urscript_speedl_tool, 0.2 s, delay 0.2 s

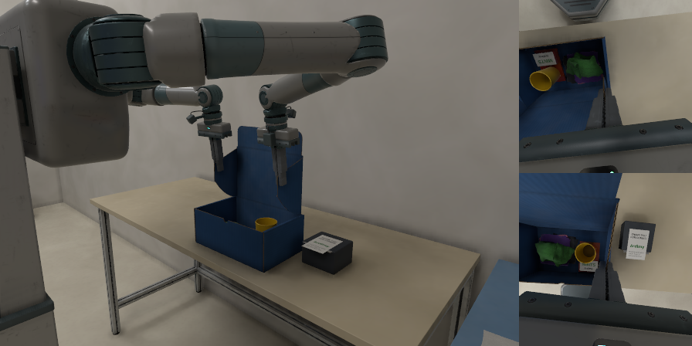R 67 264 1029, 10 99 9, 69 0 -72, 2. L -148 265 1231, 9 99 11, -76 0 65, 2. Base. Camera 528, 0 23 97, 100 0 0

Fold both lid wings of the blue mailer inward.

speedl(in_tool([0.000, 0.000, 0.000, 0.00, 0.00, 0.00]), a=5) # right
rq_move(248) # right
speedl(in_tool([0.000, 0.000, 0.000, 0.00, 0.00, 0.00]), a=5) # left
rq_move(247) # left
set_base([0.000, 0.000, 0.00])
